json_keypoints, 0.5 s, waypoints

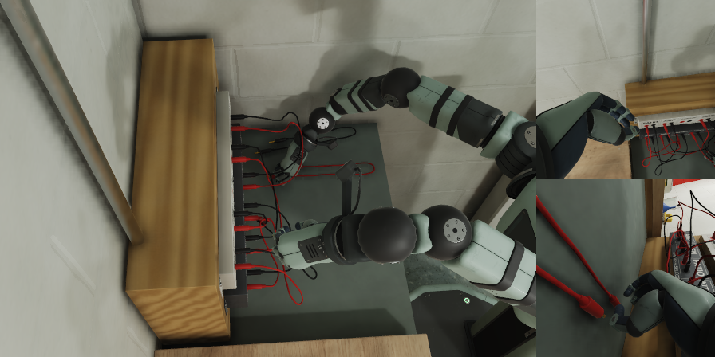R 573 -406 16, 56 -13 -82, 31 95 6, 10, tips 15 23 91, 14 55 92, 5 36 62, -8 34 55. L 585 26 587, 4 -61 -79, -92 -33 20, 9, tips 13 -29 105, 18 -50 105, 3 -50 105, -10 -51 102. Base. Camera 639 380 1363, -2 -50 -87, -100 6 -1
{"right": {"points": [506.0, -390.9, 115.0, 568.0, -420.6, 15.5, 577.4, -392.3, 17.3], "thumb": [14.8, 23.5, 90.6], "index": [14.5, 55.5, 92.0], "middle": [5.2, 36.4, 62.5], "ring": [-8.4, 33.9, 55.5]}, "left": {"points": [580.1, 98.6, 682.3, 572.3, 20.9, 590.1, 598.5, 30.4, 584.2], "thumb": [12.8, -28.7, 104.5], "index": [17.7, -50.0, 105.1], "middle": [3.5, -49.8, 105.2], "ring": [-10.5, -50.6, 102.3]}, "base": [0.0, 0.0, 0.000]}

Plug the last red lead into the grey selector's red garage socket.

{"right": {"points": [508.3, -391.4, 97.3, 571.2, -418.3, -2.0, 578.7, -395.6, -0.5], "thumb": [14.8, 28.5, 90.6], "index": [15.4, 50.5, 91.9], "middle": [5.1, 36.4, 63.0], "ring": [-8.2, 33.9, 56.0]}, "left": {"points": [580.1, 98.8, 682.4, 572.0, 21.0, 590.2, 598.6, 30.6, 584.3], "thumb": [12.8, -28.4, 104.6], "index": [17.6, -50.6, 105.5], "middle": [3.5, -50.0, 105.3], "ring": [-10.5, -51.2, 102.3]}, "base": [0.2, 0.0, 0.000]}
